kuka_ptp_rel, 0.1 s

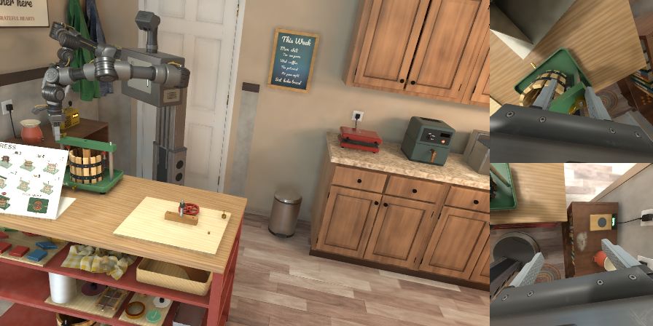R joints 119 53 -107 139 -84 -3 -46, 446 -340 386, 33 -7 -94, 61 -75 27, 110. L joints 97 -12 -121 53 -67 25 -40, 609 -4 251, 0 0 -100, -30 -95 0, 55. Torso joints 926. Base. Camera 1378 1687 908, -75 -54 -38, -62 78 13

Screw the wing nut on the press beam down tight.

L: PTP_REL {A1 0.21, A2 1.24, A3 1.47, A4 3.70, A5 -0.29, A6 -1.97, A7 2.04}
L: GRIP(54.9)
